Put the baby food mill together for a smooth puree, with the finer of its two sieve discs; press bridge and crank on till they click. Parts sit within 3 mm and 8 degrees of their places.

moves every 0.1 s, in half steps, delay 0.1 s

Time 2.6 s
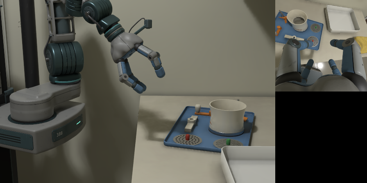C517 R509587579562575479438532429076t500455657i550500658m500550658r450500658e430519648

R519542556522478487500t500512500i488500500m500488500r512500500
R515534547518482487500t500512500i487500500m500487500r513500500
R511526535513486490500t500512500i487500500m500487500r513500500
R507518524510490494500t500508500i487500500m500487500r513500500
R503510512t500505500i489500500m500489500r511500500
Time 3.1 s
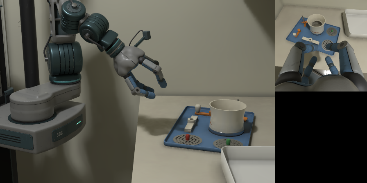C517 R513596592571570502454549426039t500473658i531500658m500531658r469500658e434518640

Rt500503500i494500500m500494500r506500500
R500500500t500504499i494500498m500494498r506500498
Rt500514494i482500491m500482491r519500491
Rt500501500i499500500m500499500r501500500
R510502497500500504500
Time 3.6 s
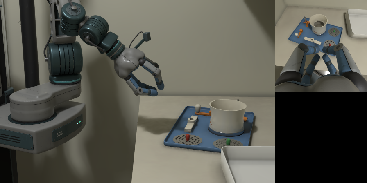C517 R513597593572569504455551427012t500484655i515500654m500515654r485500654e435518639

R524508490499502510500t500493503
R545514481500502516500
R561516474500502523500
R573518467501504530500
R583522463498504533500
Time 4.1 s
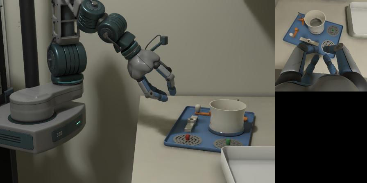C517 R523601589561579504447544427025t500478657i522500657m500522657r478500657e440518633

R589524462499504533500
R592524463499506533500
R591528461499506533500
R591532461499504533500e618548436
R587538463499504533500e621560441
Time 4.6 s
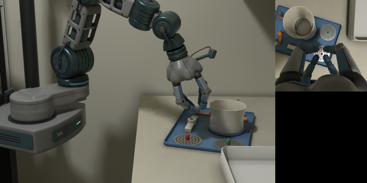C517 R546608579533594501433524430025t500478657i522500657m500522657r478500657e463523616

R580542467500504532500e619568442
R567542472499504531500
R552540479499502526500
R539530487499502519500
R524522490498500513500
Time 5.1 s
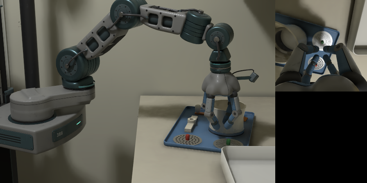C517 R562618572507600501427505432025t500478657i522500657m500522657r478500657e493540602

R513514495500500507500
R504506500
hold
hold
R500500500
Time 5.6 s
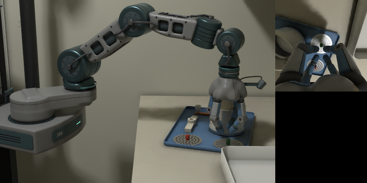C517 R565621571500600500427500432025t500478657i522500657m500522657r478500657e499545599

R502504499
R504508500
R506510499
R504510500498500501500
R504510500
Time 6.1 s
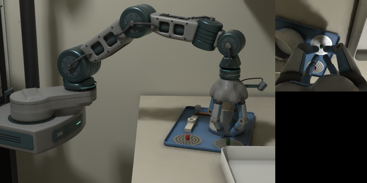C517 R566623570500600500427500432025t500478657i522500657m500522657r478500657e500546598

R504510500
R505510497
R503510498
R504510500
R504512500
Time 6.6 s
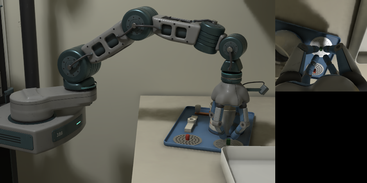C517 R567625570500600500427500432025t500478657i522500657m500522657r478500657e501547598

R504512500
R502512499
R500510500
R500510500
R500510500
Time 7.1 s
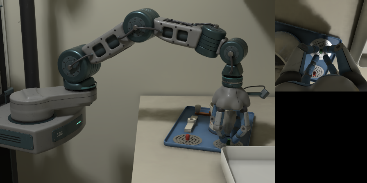C517 R567629570500600500427500432025t500478657i522500657m500522657r478500657e502549598

R500512500
R500512500
R500512500
R500510500
R500500500
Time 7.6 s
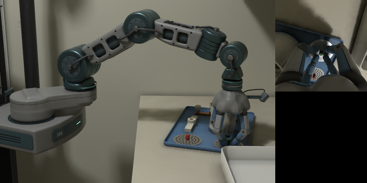C517 R568631570500600500427500432025t500478657i522500657m500522657r478500657e503550598

hold
hold
hold
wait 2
R500498500t500505500i495500500m500495500r505500500
hold
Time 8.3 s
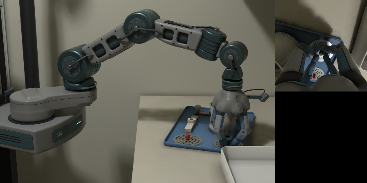C517 R568631570500600500427500432025t500478657i522500657m500522657r478500657e503550598

R500498500t500505500i495500500m500495500r505500500
Rt500505500i495500500m500495500r505500500
Rt500505500i495500500m500495500r505500500
Rt500505500i495500500m500495500r505500500
Rt500501500i495500500m500499500r503500500
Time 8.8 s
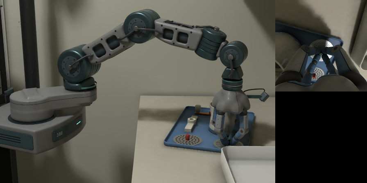C517 R568631570500600500427500432010t500486658i514500658m500515658r485500658e503550598

R500496500t500504498i494500497m500494497r506500497
R500480500t500509495i486500492m500485492r514500492
R500458500t500514491i479500486m500478486r522500486
R500432500t500515491i478500486m500478486r522500486
R498414501t500514492
R498402501i479500487
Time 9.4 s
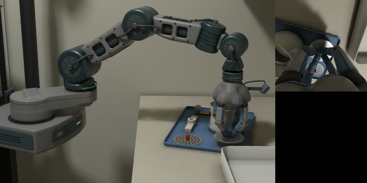C517 R568623570500600499427500432006t500488657i512500657m500513657r487500657e502547598

R501402506
R507430540
R512466576
R513492599
R512502597
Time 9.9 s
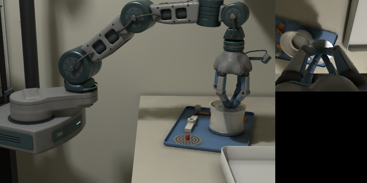C517 R569603578500600500427500432006t500488657i512500657m500513657r487500657e500542601

R512512581e504510546
R510520566
R508520549
R505516532
R503508517
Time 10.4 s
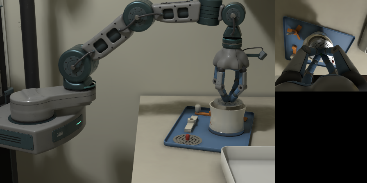C517 R571606598500600499427499432006t500488657i512500657m500513657r487500657e501543613

hold
hold
R499500498
hold
R500510500
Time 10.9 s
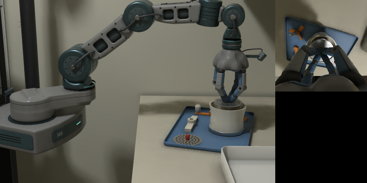C517 R572607601500600499427500432006t500488657i512500657m500513657r487500657e501543614

R499526498
R499538498
R499540498
R500534500
R500526500
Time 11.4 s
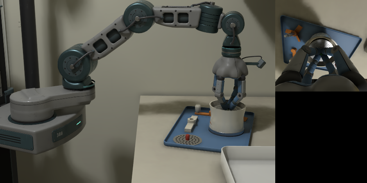C517 R572614600500600500427500432006t500488657i512500657m500513657r487500657e501545614

R500514500
hold
hold
R498500501t500510495i484500491m500484491r516500491
Rt500503498i494500497m500494497r506500497
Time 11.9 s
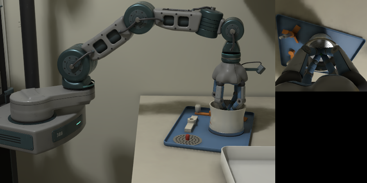C517 R572618600500600500427500432006t500488657i512500657m500513657r487500657e501545614

R500500500t500499500i501500500m500501500r499500500
Rt500497500i503500500m500503500r497500500
Rt500495500i505500500m500505500r495500500
Rt500492500i508500500m500507500r493500500
Rt500494500
Ri504500500m500503500
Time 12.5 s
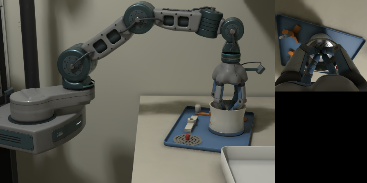C517 R572618600500600500427500432015t500483657i517500657m500517657r483500657e501545614

Ri501500500
hold
hold
R500488507495500496500t500500501
R500474516490498490500
R497460527485496483500
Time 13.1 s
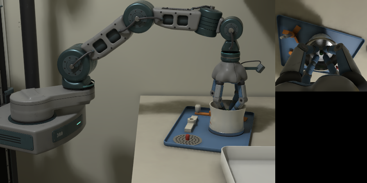C517 R572616601502600498427500432024t500478657i522500658m500521657r478500658e501545615

R498454532481496479500
R497454539477496476500
R497462550474496476500
R498476561474496476500
R498488568473496474500
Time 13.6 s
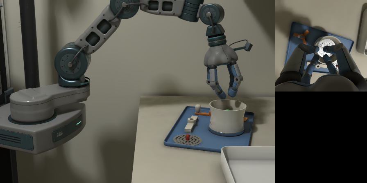C517 R572606610520596482429502429024t500478658i522500658m500521657r478500658e489535630

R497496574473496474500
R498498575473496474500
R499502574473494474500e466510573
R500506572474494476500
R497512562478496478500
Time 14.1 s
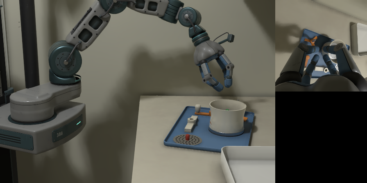C517 R572605629545581462433501425024t500478658i522500658m500521657r478500658e477534648

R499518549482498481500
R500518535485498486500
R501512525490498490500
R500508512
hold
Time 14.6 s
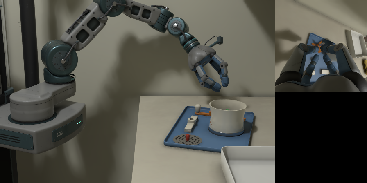C517 R572608640556568453435500424024t500478658i522500657m500521657r478500658e474538659

hold
hold
R502496496500508500500
R506492490500516500500
R510488485501526502500
R510484481501532502500
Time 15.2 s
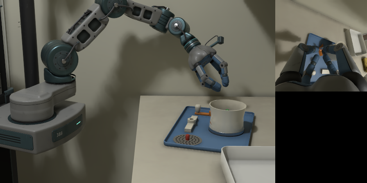C517 R573607639553568450431500427024t500478658i522500657m500521657r478500658e476540660

R511484482500532500500
R509486483500530500500
R506490487500524500500
R505494488500516500500
R501496495500508500500
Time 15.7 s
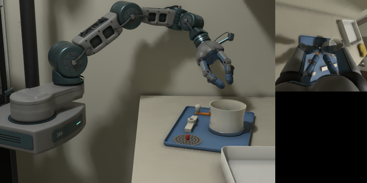C517 R574603635539569439416500446024t500478658i522500657m500521657r478500658e489551662

hold
hold
R499502498498500501500
hold
hold
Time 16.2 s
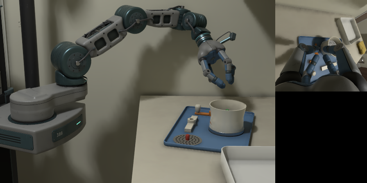C517 R575603634536569437413500451024t500478658i522500657m500521657r478500658e492554662

R504514491t500492500i508500500m500508500r492500500
R510532481
R514544473
R514546473
R512540477r499500500
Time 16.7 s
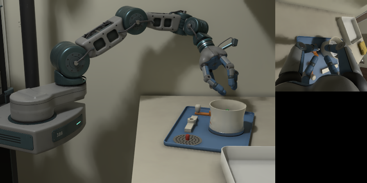C517 R576609630535569437413499451038t500471658i528500658m500528657r471500658e493554661

R509534483
R507530489
R504524491
R503514494
hold
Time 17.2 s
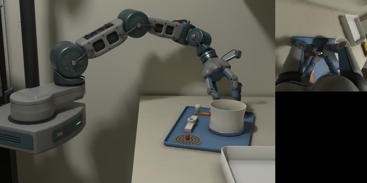C517 R579618626535569437413500451040t500470658i529500658m500529657r470500658e494557659

R500500500
hold
R500500500500502500500
R500500500
R500500500500500500500
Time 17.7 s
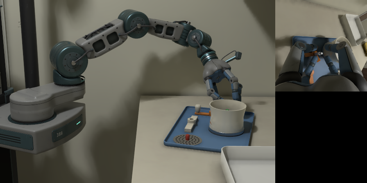C517 R579619626535569436413500452040t500470658i529500658m500529657r470500658e495557659

Rt500516501m500491501
hold
Rt500517499m500491501
Rm500491500
Rm500490500
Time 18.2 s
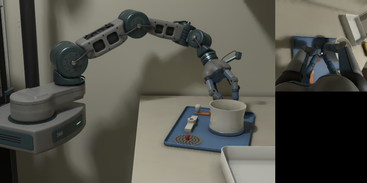C517 R579618626535569437413500451017t500486659i529500658m500521659r470500658e495557659

Rm500490499
hold
Rt500502500m500492498
Rt500503499m500489496
Rt500505498m500487494
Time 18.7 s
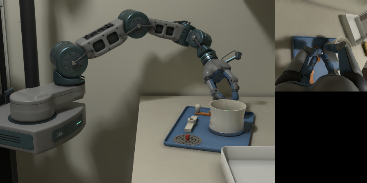C517 R579618626535569437413500451004t500489659i529500658m500512659r470500658e495557659

Rt500507496m500486492
Rt500508495
Rt500510494m500488492
R500496500
R501478502500492500500
R502454503500484500500
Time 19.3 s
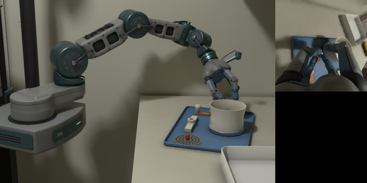C517 R579618626535569436413500451003t500490657i529500658m500511658r470500658e495557659

R500426507500476500500
R502410511500468500500e444434487
R502398511500464500500
R498400501500462500500
R488436463500460500500
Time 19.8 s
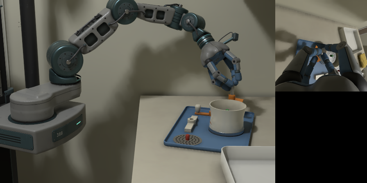C517 R580599628549569446426499433003t500490657i529500658m500512658r470500658e483542656

R475476425500460500500
R462502399503460501500
R462512395503462501500
R467520408503466501500
R475524429502470499500
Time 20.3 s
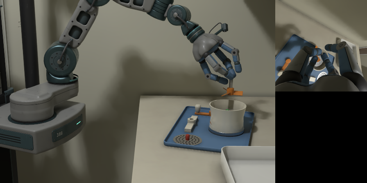C517 R575592613563569464451499413003t500490657i529500658m500512658r470500658e464526640

R485528458502476499500
R492528482500484500500
R498520497501492502500
hold
R501500497
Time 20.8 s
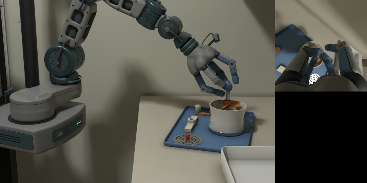C517 R570598601570569479472500404003t500490657i529500658m500512658r470500658e462523631

hold
R500500500
hold
R503502501
R503504501
